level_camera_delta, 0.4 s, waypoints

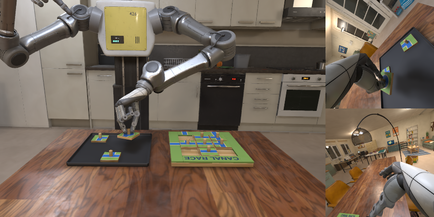R -323 -142 725, 76 62 -18, -14 -12 -98, 104, tips 9 -10 133, 25 112 135, 7 113 135, -11 113 131. L -118 263 718, 10 91 -41, 93 6 37, 0, tips 17 -38 134, 17 -61 136, 7 -49 68, -11 -46 60. Camera 351, 0 25 97, 100 -1 0

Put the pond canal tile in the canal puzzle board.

R500500500500500500500 L550501490498447499499t501488496i502511496m500500500r500500500
